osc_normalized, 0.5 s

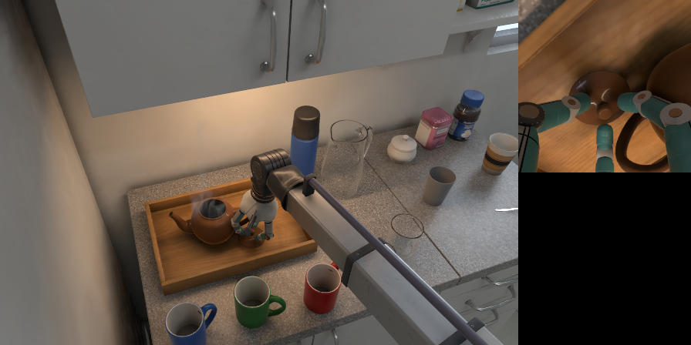R 837 206 45, 14 14 -98, 91 37 18, 32, tips 0 -24 147, 21 12 147, -21 12 147. Camera 165 427 907, 69 -25 -68, -33 -94 1

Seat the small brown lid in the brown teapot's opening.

[0.000, 0.000, 0.000, 0.000, 0.000, 0.000, 0.74, 0.000, 0.047, 0.000, -0.046, -0.024, 0.000, 0.040, -0.029, 0.001]
